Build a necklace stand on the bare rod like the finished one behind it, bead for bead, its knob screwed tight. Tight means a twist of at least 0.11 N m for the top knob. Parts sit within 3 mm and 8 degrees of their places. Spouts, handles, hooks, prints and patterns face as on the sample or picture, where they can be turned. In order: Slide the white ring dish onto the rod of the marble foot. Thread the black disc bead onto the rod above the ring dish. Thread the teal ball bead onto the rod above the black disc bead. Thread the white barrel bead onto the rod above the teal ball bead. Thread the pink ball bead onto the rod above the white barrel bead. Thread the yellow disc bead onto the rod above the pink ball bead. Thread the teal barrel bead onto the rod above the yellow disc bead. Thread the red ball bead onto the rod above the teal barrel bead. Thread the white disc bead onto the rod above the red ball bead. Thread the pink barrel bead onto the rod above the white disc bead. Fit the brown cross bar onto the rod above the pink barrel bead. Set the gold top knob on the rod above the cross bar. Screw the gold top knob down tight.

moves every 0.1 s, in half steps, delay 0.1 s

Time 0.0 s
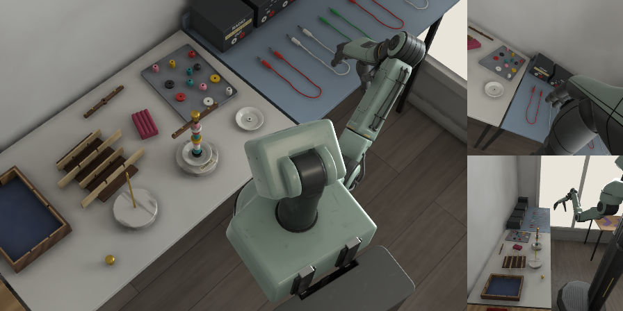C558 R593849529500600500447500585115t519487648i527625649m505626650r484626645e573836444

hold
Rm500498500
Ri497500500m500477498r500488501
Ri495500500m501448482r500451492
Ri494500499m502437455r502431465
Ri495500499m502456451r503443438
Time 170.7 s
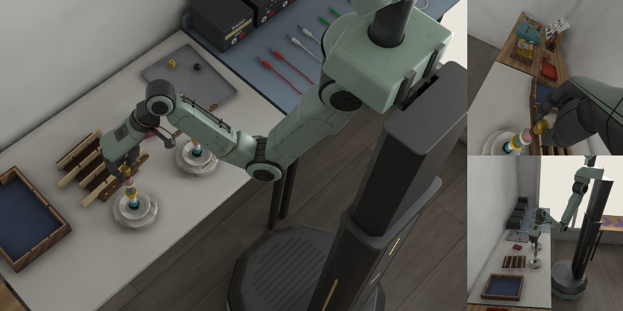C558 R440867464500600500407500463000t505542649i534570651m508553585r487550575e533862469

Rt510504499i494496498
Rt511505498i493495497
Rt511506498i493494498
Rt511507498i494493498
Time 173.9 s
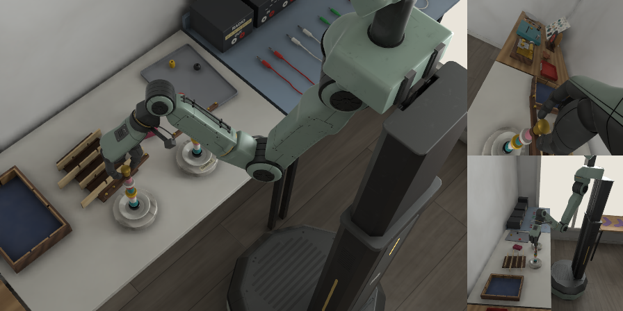C558 R440867465501600500407500463012t508534650i532577651m508553585r487550575e533862469

Rt498509499i502492499
Rt505509500i496491499
Rt508509499i495491498
Rt508505500i496494499
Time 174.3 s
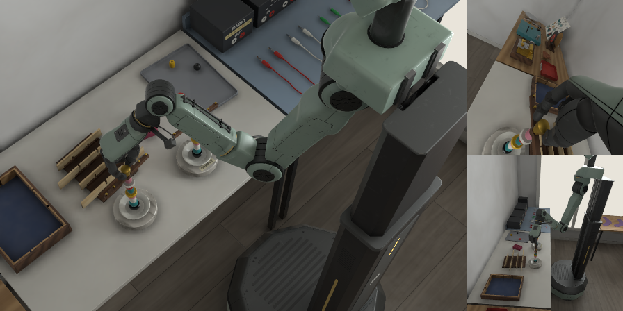C558 R440867464501600500407500463000t503544649i536569650m508553585r487550575e533862469

Rt508504500i496495499
Rt509504500i495496498
Rt510504499i494496497
Rt511504498i493496497
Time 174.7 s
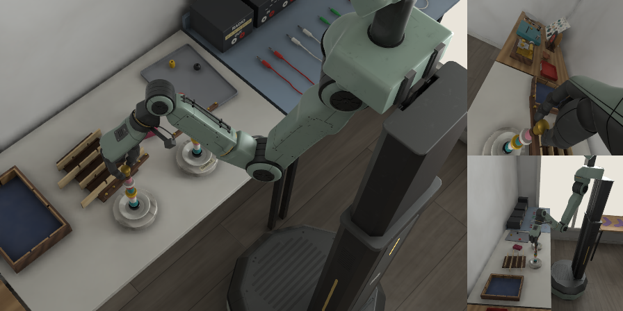C558 R440867464501600500407500463002t506541649i533571651m508553585r487550575e533862469

Rt512505498i493495498
Rt511506498i494494498
Rt510508498i495493498
hold
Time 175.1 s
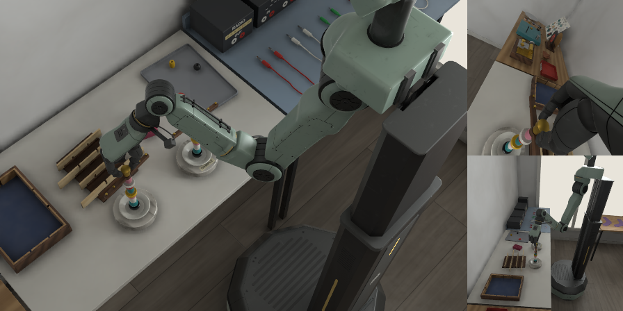C558 R440867465501600500407500463009t515537649i524575651m508553585r487550575e533862469

Rt503499500i497501500
Rt502496500i499504500
Rt500496500i500505500
Rt495498500i505503500
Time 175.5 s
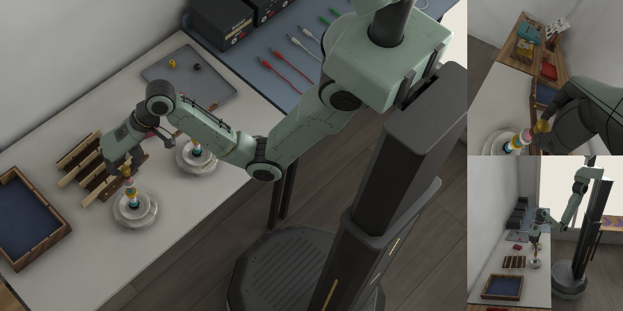C558 R440867465501600500407500463013t519534649i521578651m508553585r487550575e533862469

Rt488502500i511499500
Rt485506500i515494500
Rt487508499i512492499
Rt495509499i505492499
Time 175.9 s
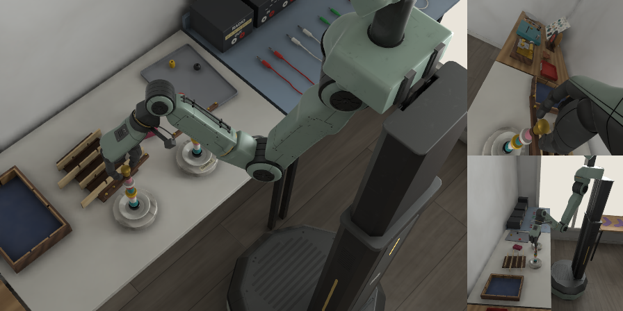C558 R440867465501600500407501463010t505536650i535576651m508553585r487550575e533862469

Rt503509499i498491499
Rt507510500i494490499
Rt508506500i495493499
Rt508504500i496495498
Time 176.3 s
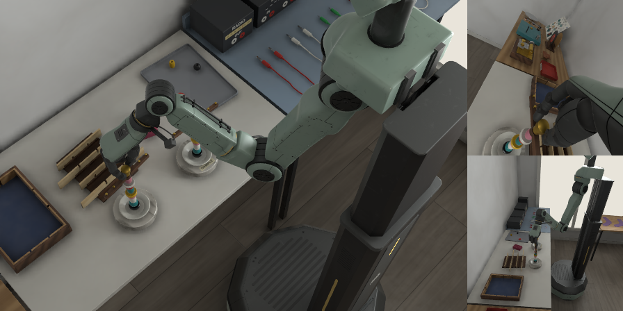C558 R440867464501600500407500463000t504544649i535568651m508553585r487550575e533862469

Rt508503500i496496498
Rt509503499i495496498
Rt510504499i494496498
Rt511505498i494495497
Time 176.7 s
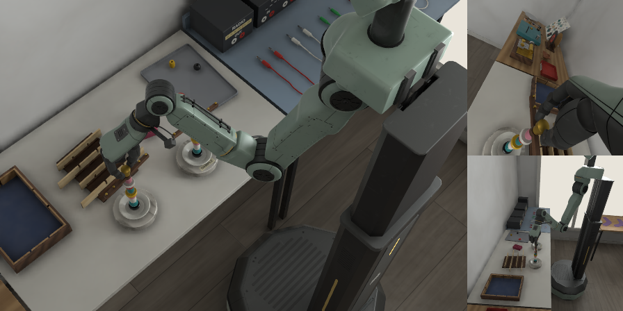C558 R440867465501600500407500463003t508541649i532572651m508553585r487550575e533862469

Rt511506498i493494497
Rt511507498i494493498
Rt510508498i496492498
Rt505500500i497501500
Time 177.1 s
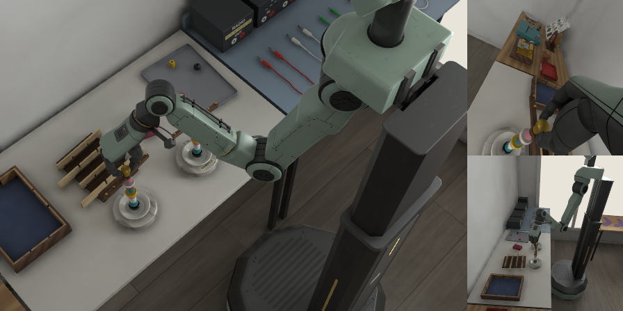C558 R440867465501600500407500463009t516536649i523576651m508553585r487550575e533862469

Rt503497499i499503499
Rt501496499i500504499
Rt498497500i503503500
Rt491500500i508500500
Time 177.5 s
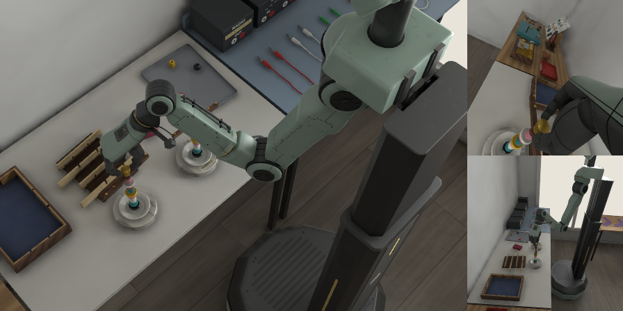C558 R440867465501600500407500463015t519533649i521579650m508553585r487550575e533862469

Rt485505500i513496500
Rt485509500i514492500
Rt491509500i508492500
Rt500509499i501492499
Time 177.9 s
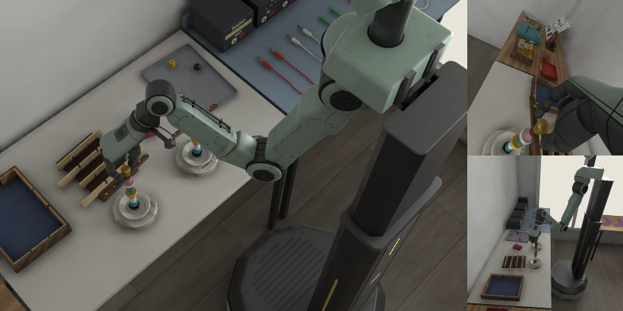C558 R440867465501600500407501463007t502538649i537574651m508553585r487550575e533862469

Rt506509499i495491498
Rt508508499i494491498
Rt508505500i496494499
Rt508504500i496495498
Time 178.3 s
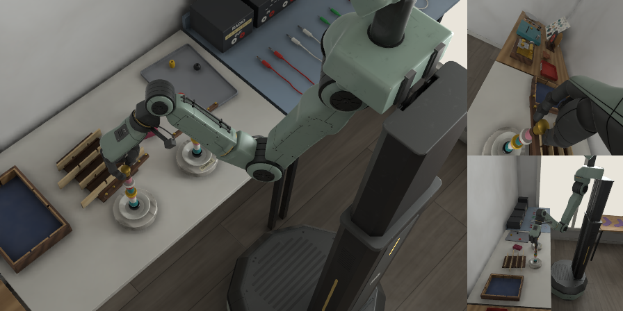C558 R440867464501600500407500463000t504544649i535569650m508553585r487550575e533862469

Rt509504500i495496498
Rt510504499i494496498
Rt511504499i494495498
Rt512505498i494495498
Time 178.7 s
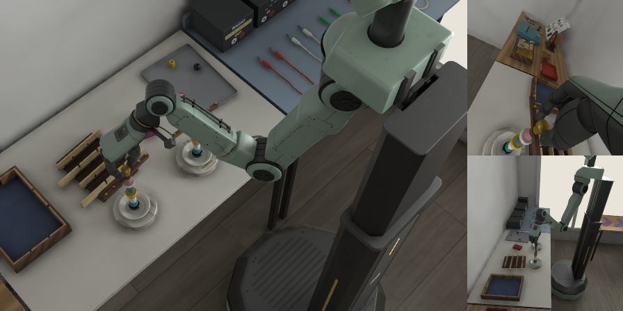C558 R440867464501600500407500463004t508540649i530573651m508553585r487550575e533862469

Rt511506498i494494498
Rt510508497i495493497
hold
Rt503499500i498502500
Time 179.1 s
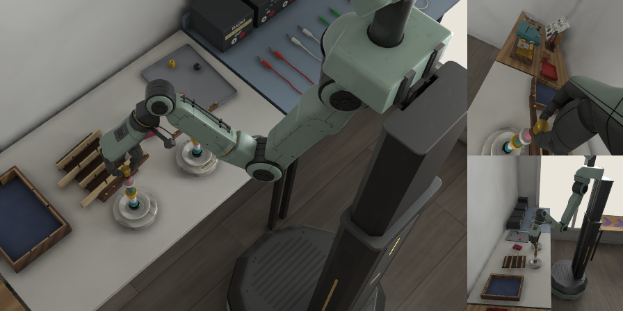C558 R440867465501600500407500463009t517536649i522575651m508553585r487550575e533862469

Rt502496500i499505500
Rt500496500i500505500
Rt494498500i506502500
Rt487502500i512497500
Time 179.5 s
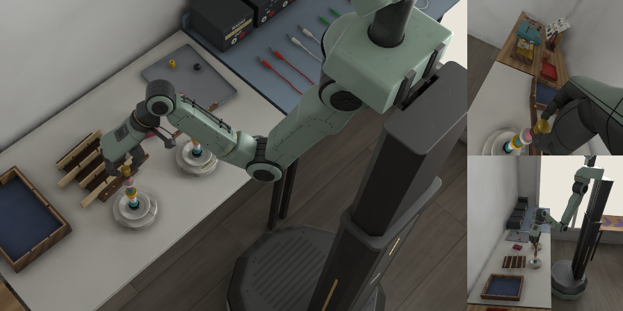C558 R440867464501600500407500463015t518533649i522580650m508553585r487550575e533862469

Rt485507500i515493500
Rt489509500i511491500
Rt496509499i503492499
Rt504510499i497491498
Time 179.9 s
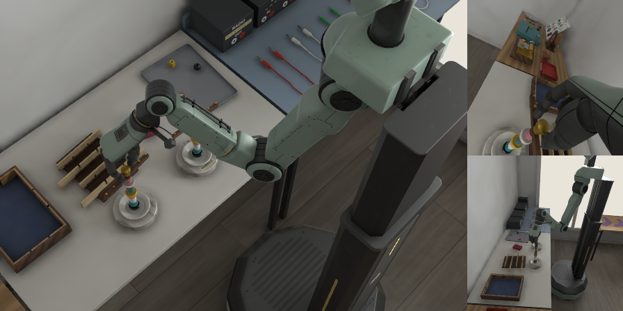C558 R440867465501600500407501463005t502539649i538572651m508553585r487550575e533862469

Rt508509499i494491498
Rt508505500i495494499
Rt508504500i496495499
Rt509504500i496495498
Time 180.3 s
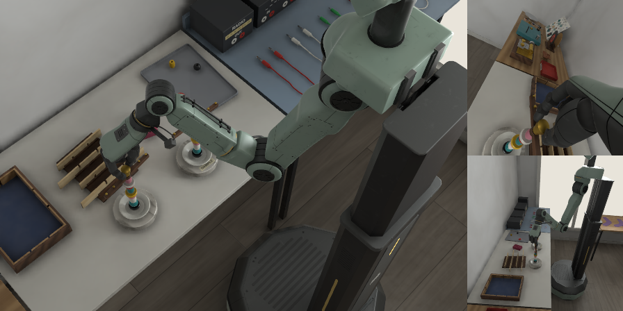C558 R440867464501600500407500463000t505543649i534569651m508553585r487550575e533862469

R500502500t509504499i495496498
Rt510504498i494496497
Rt511505498i493495497
Rt512506498i494494498
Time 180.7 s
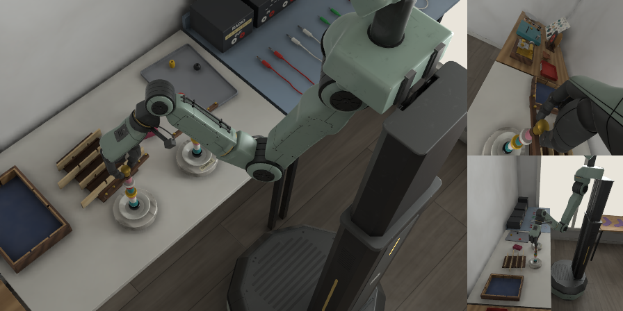C558 R440867464501600500407500463005t509539649i529573650m508553585r487550575e533862469

Rt511507498i494493498
Rt510509498i496493498
Rt505500500i497501500
Rt502497500i499504500
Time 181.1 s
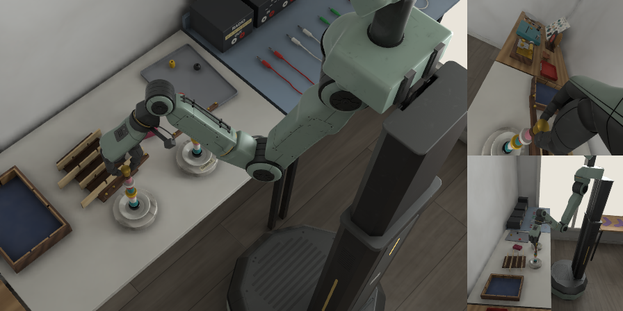C558 R439867465500600500407500463010t518536649i521576651m508553585r487550575e533862469

Rt501496500i500505500
Rt497497500i504503500
Rt490501500i510499500
Rt485506500i514494500
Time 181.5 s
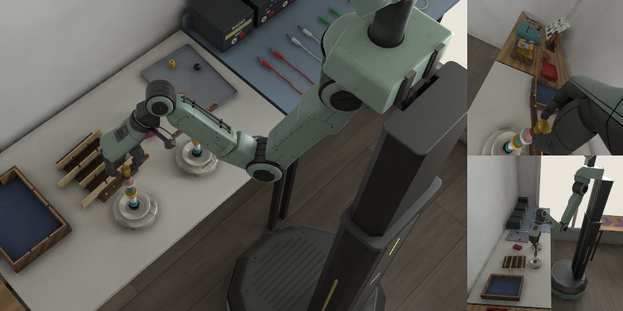C558 R440867464501600500407501463016t517532649i524580651m508553585r487550575e533862469

Rt486509500i513492500
Rt493509499i507492499
Rt501509499i499492499
Rt507509499i495491498
